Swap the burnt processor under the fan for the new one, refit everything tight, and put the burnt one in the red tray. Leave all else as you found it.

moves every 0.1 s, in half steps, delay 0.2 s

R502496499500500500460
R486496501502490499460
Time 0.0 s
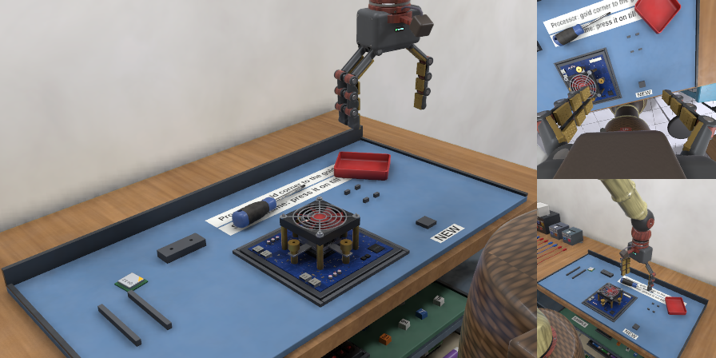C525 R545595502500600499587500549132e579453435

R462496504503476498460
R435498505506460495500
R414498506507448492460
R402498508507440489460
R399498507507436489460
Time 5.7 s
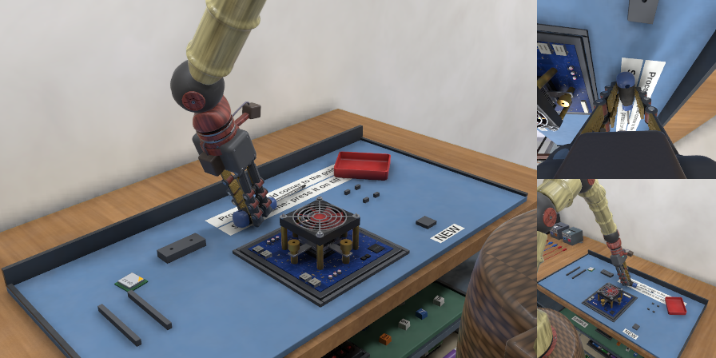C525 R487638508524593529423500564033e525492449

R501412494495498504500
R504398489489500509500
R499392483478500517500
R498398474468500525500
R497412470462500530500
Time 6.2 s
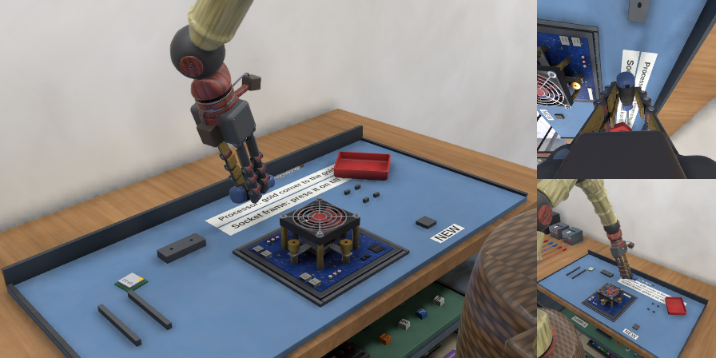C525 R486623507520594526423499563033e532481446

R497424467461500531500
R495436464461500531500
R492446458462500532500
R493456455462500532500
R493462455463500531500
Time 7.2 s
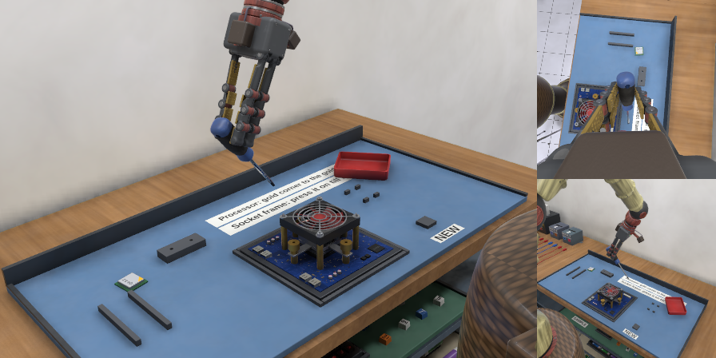C525 R483592488469588463423500564033e556465449

R496478452461500531500
R494484454462500532500
R496494455463498531500
R497514464471500525500
R497532477479500516500
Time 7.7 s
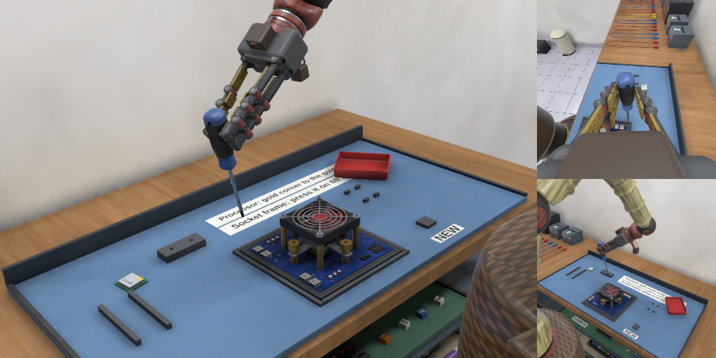C525 R480587476448559439424500565033e558470457

R500546487
R504550495497500502500
R504546499
R504536499
R504520499
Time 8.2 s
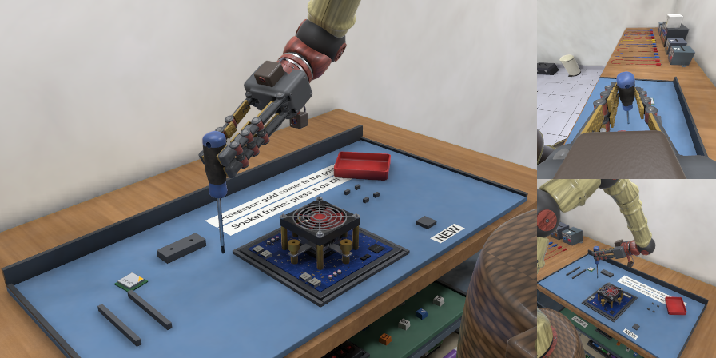C525 R479598470442542430423500564033e553484467

hold
hold
hold
R502496499
hold
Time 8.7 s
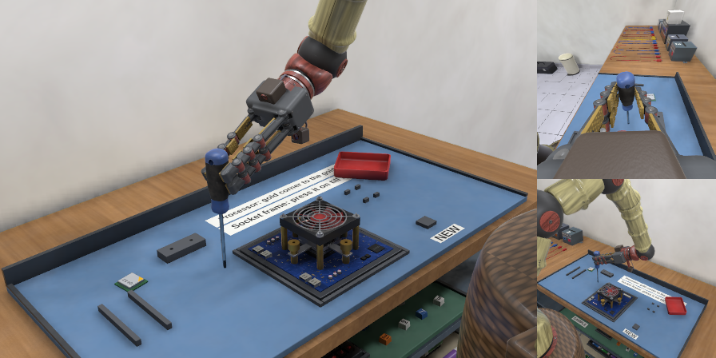C525 R479602470442542431423500564033e553485468

R502496499
R502496499
hold
hold
R504502499
R506508501
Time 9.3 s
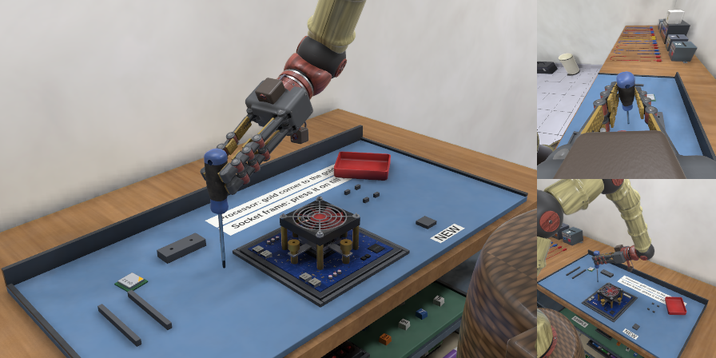C525 R479602470442542431423500564033e552485468

R506510501
R504508499
R503504498
hold
hold
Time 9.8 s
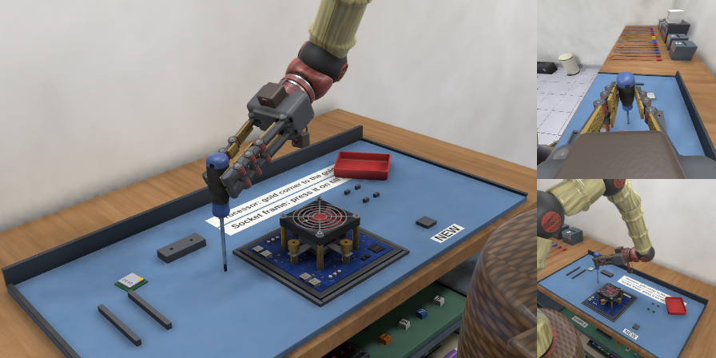C525 R480603470441542430423500564033e552487469

R500504497511500489500
R499502496524500479500
R501502494533500474500
R501502492533500474500
R501502494532500475500
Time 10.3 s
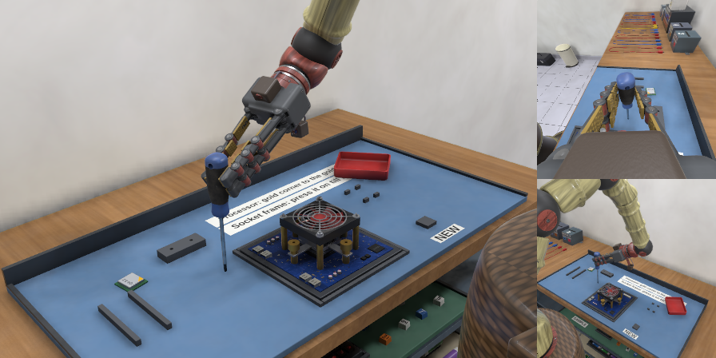C525 R479603470446554435423501564033e552483465

R500502497532500475500
R500502497532500475500
R501502494532500475500
R502502493532500475500
R502502493532502475500
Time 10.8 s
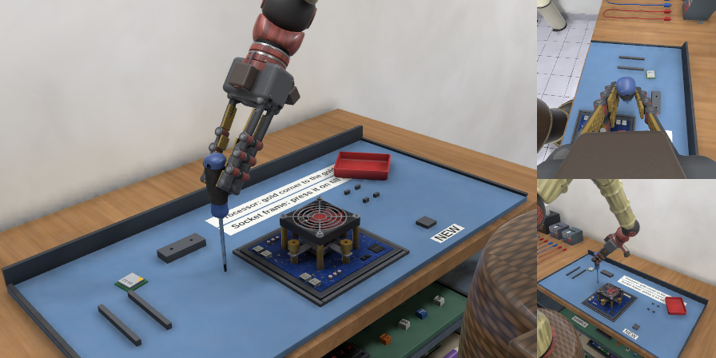C525 R479603470462580454423501564032e552470450

R501502494532502475500
R501502494532500475500
R501504494532500475500
R501504494532500475500
R502504493532500475500
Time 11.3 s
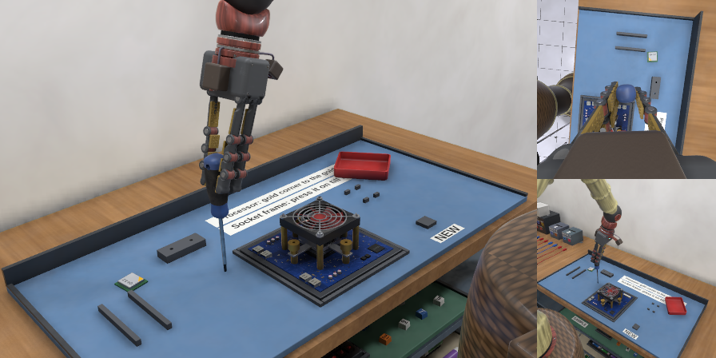C525 R478603469483596478423501564032e550463438

R502506493530500477500
R504506495519500485500
hold
hold
R507506499502500499490
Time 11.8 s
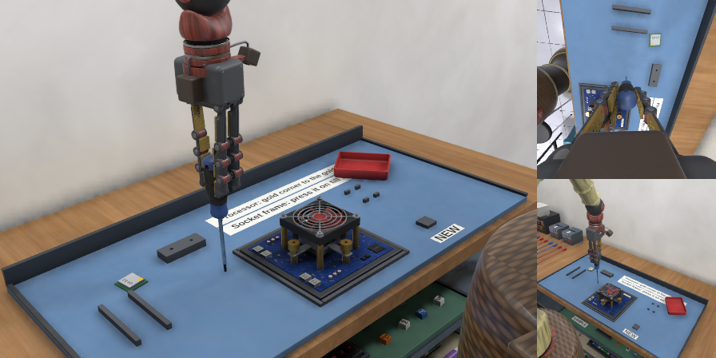C525 R477602468499600499423500564032e545462429

R506506498502500499490
hold
hold
hold
hold
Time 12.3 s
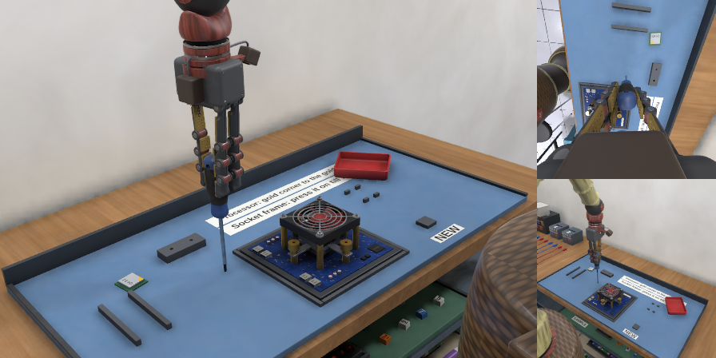C525 R477602468500600500423500564031e545462429

hold
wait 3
R504496499
R504488499
R504480499
R503476498
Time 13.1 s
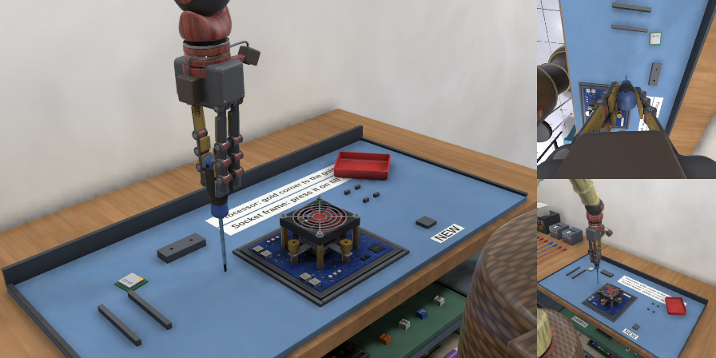C525 R477602468500600500423500564031e545462429

hold
hold
hold
hold
hold
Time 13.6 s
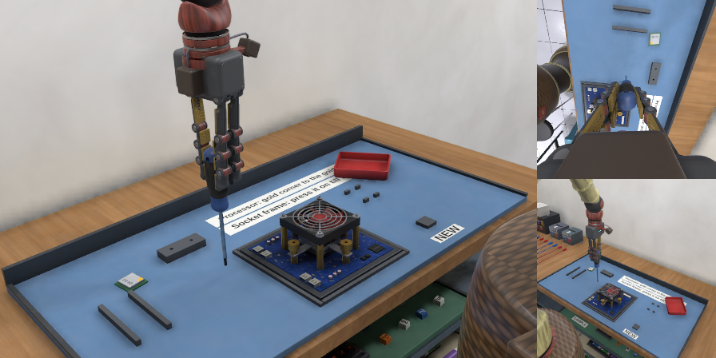C525 R477599468500600500423500564031e546460428

hold
R506494498
hold
R504496499
hold
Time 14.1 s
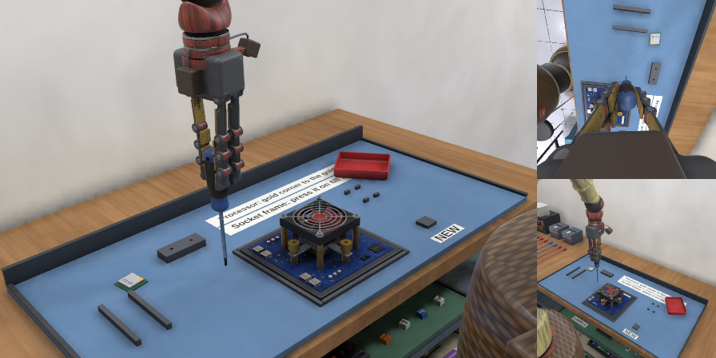C525 R478599468500600500423500564031e546460428

hold
hold
R504488499
R504478499500506500500
R503464500500542500500
R503456500498580501500
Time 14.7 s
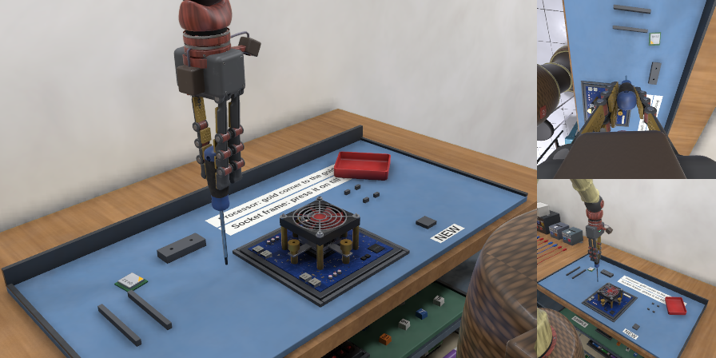C525 R478598468500600500424500565031e547460428

R502450499498598501500
R503450498500602500500
R502450499500604500500
R504452499500604500500
R512458499500602500500
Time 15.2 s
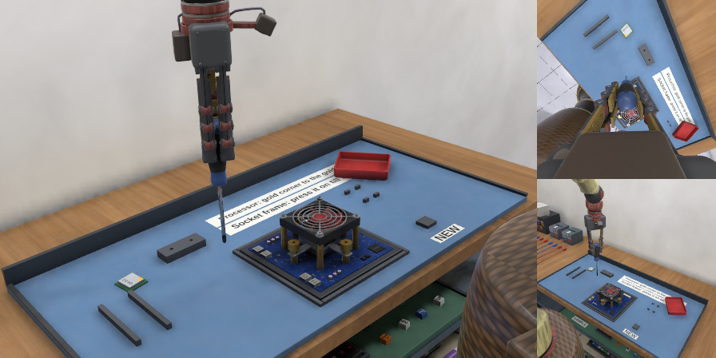C525 R478586468500600500499500600031e553455424

R517466499498602501500
R526474498498604501500
R536482497500604500500
R543490494500602500500
R546494494500602500500
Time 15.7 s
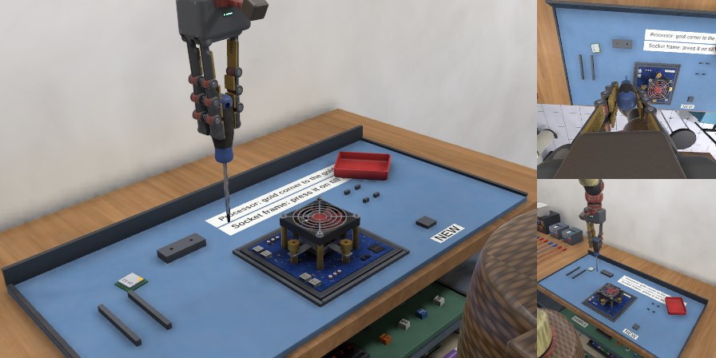C525 R482579468500600500575500567031e557453422

R549496495497602500500
R549496495497604500500
R548496496500604500500
R549496495500602500500
R549496495500602500500
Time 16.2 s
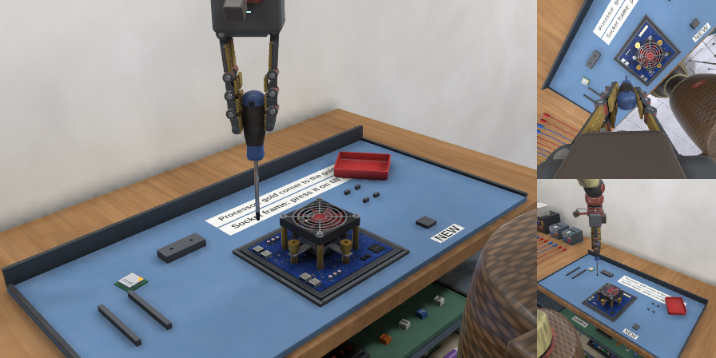C525 R493579466500600500598500479031e565449419

R549496495500604500500
R548498493499604498500
R546496494499602498500
R548496496500602500500
R548498496500602500500
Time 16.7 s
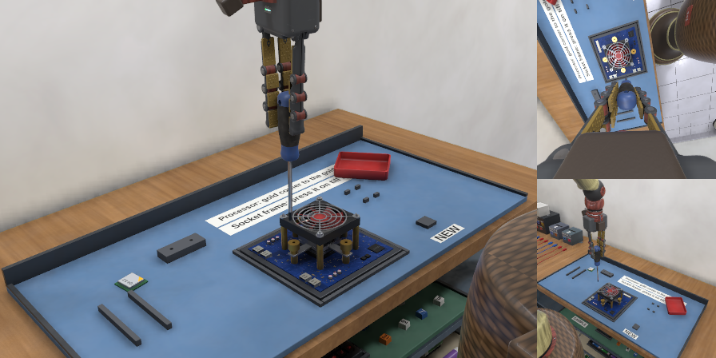C525 R506579465500600500540500408031e574447415

R540502496500596500500
R530508497500584500500
R516508498500552500500
R506508498
R502504499
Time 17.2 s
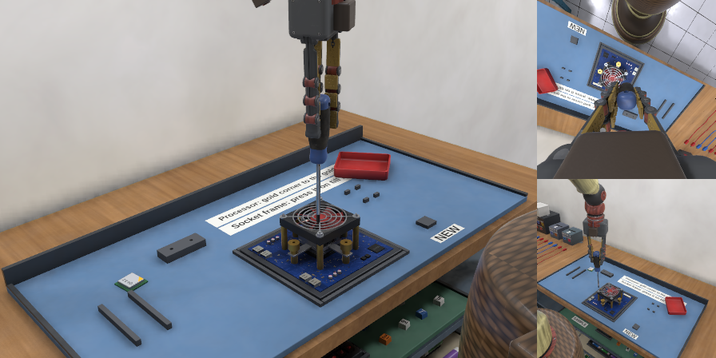C525 R515580464500600500459500409031e580446412

R503500500500500500500
R504496499
hold
R503498498
R503504498
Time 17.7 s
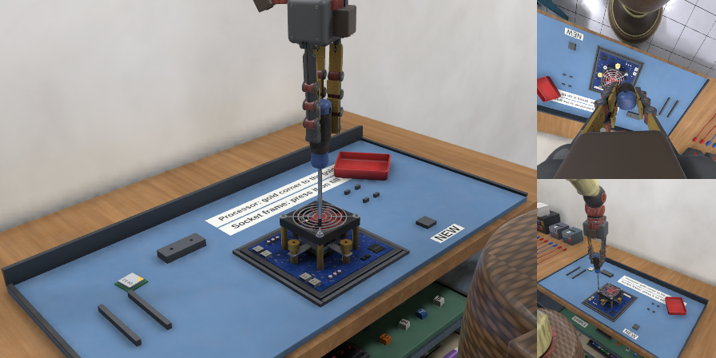C525 R515581464500600500456500410031e579446413

R503510498
R503512498
R503512498
hold
hold
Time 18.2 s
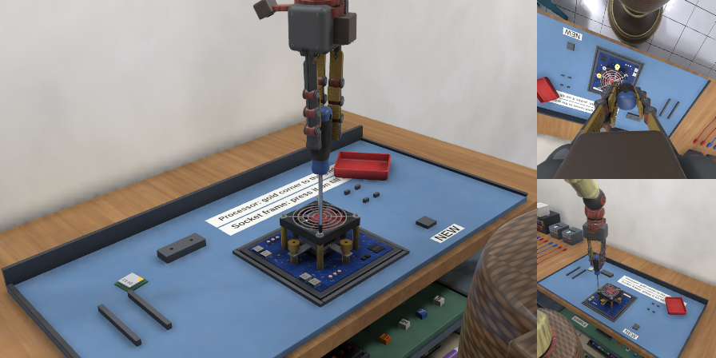C525 R515584464500600500456500410031e578447414

hold
hold
R504502499500454500500
R504502499500408500500
R504502499500388500500
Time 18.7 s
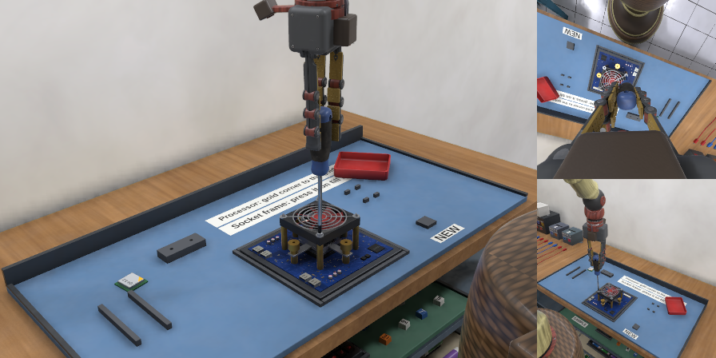C525 R515584464500600500458500409031e578447414

R504502499500386500500
R504502499500384500500
R504502499500384500500
R504502499500384500500
R504500499500386500500
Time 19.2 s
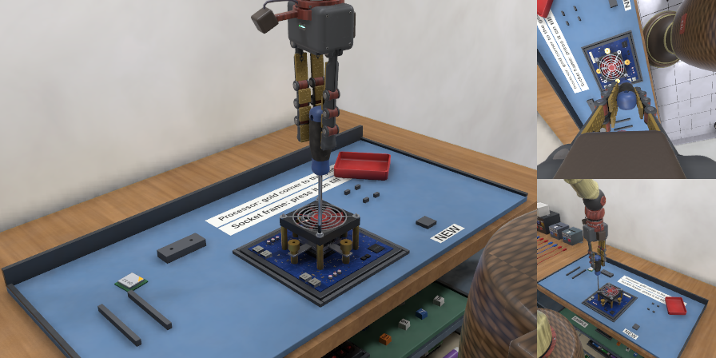C525 R515584464500600500556500417031e578447414

R504500499500386500500
R503500500500384500500
R503500500500384500500
R503500500500386500500
R503500500502386499500
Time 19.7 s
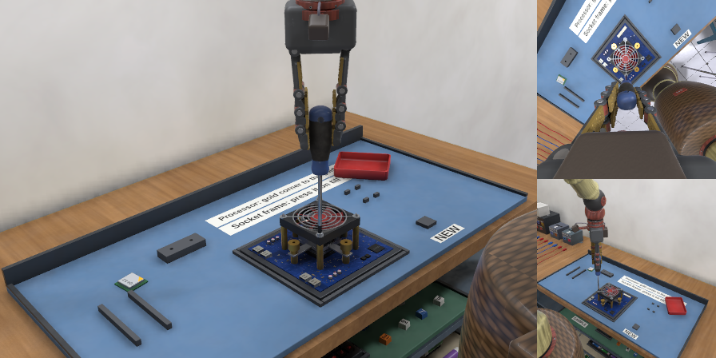C525 R515584464500600500600500507031e578447414

R502500499502386499500
R502500499502386499500
R503500500500384500500
R504500499500384500500
R503500498500386500500
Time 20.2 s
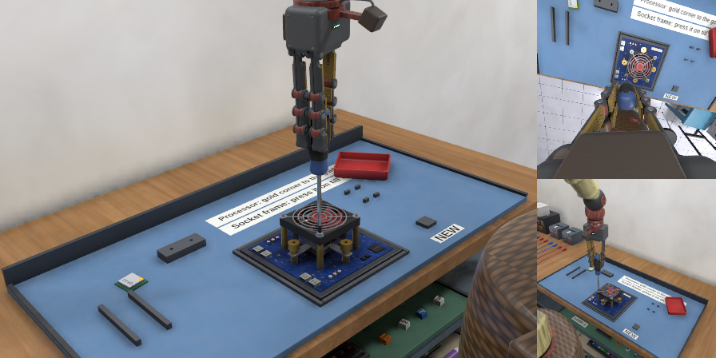C525 R515584465500600500545500589031e578447414

R502500496502386499500
R502500496502384499500
R503500498500384500500
R503500498500386500500
R503500498500386500500
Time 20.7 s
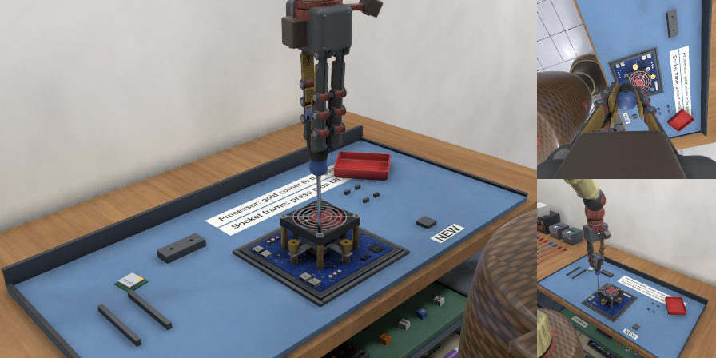C525 R515584464500600500445500583031e578447414

R503500498502386499500
R503500498502386499500
R503500498500384500500
R505500496500384500500
R505500496500394500500
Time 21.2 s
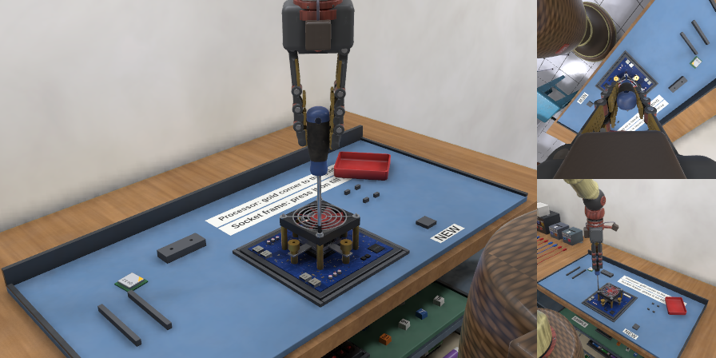C525 R515584464500600500400500495031e578447414

R505500496500432500500
R504500499500474500500
hold
hold
R503494498500500500500
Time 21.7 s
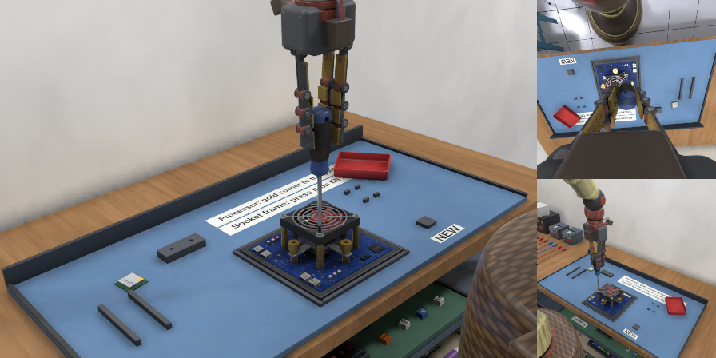C525 R515584464500600500422500438031e578447414

R503488498500506500500
R502486499500544500500
R503490500498584501500
R503496500498604501500
R503496500500608500500
R503496500500608500500
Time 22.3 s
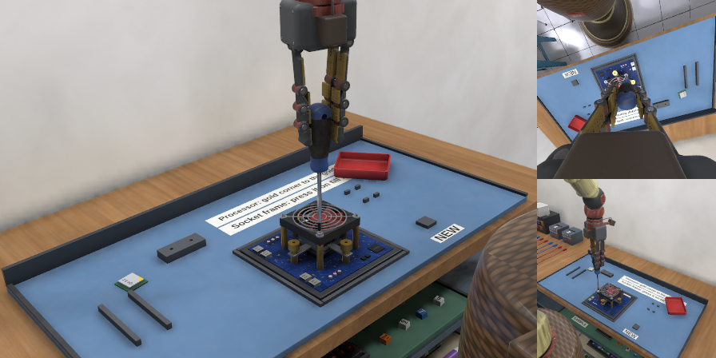C525 R515583464500600500407500464031e579447413

R503496500500608500500
R503496500500608500500
R503496500500608500500
R503496500498608501500
R503496500498608501500
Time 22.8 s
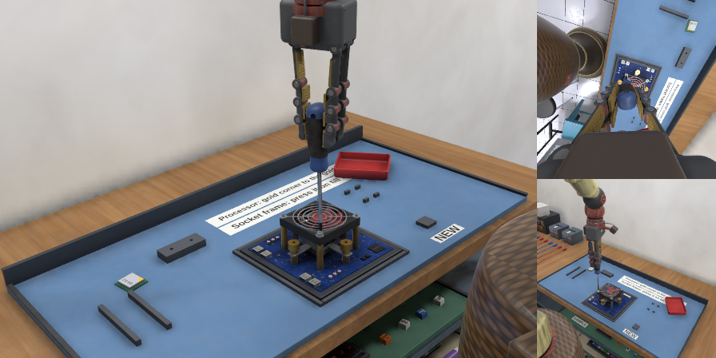C525 R515583464500600500419500558031e579447413

R503496500500610500500
R504498499500610500500
R504498499500608500500
R504496499498608501500
R504496499498608501500
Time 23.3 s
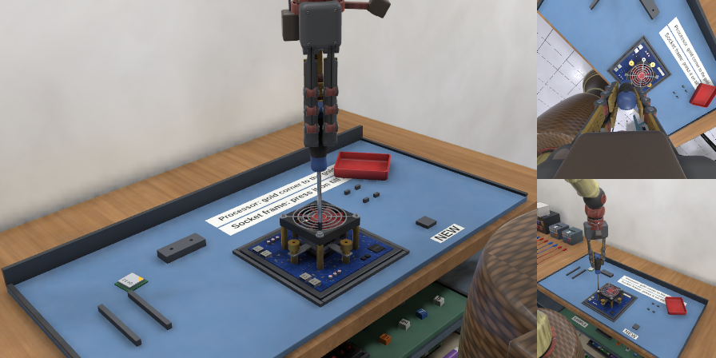C525 R515583464500600500505500600031e579447413

R504496499500608500500
R504496499500608500500
R504496499500608500500
R506496498500610500500
R503496498501610502500
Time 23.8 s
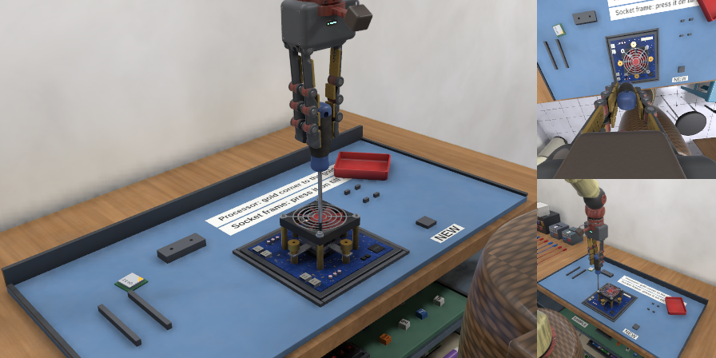C525 R515583465500600500591500542031e579447413

R503496498501608502500
R503496498498608501500
R503498498498608501500
R502498499500602500500
R503504498500564500500
